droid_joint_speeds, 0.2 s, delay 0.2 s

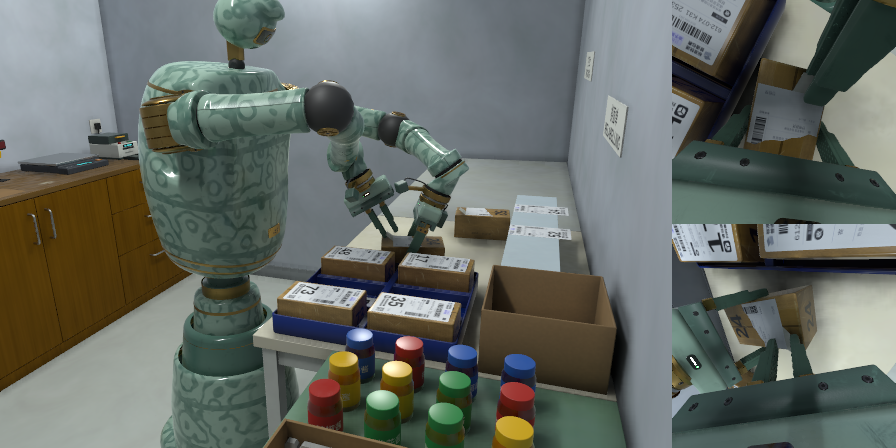R joints 107 -2 -115 109 81 -83 42, 423 78 90, 47 13 -87, -84 -23 -49, 18. L joints 86 18 -93 73 136 -106 -78, 476 72 51, -38 -10 -92, -26 97 0, 82. Torso joints 292. Base. Camera 737 -1071 475, -35 89 -30, 93 36 -2

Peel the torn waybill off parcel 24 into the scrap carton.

[-0.01, -0.01, -0.02, 0.07, -0.03, -0.04, 0.10, 1.00, 0.00, 0.00, 0.00, 0.00, 0.00, 0.00, 0.00, 0.31, 0.000, 0.000, 0.000, 0.00]
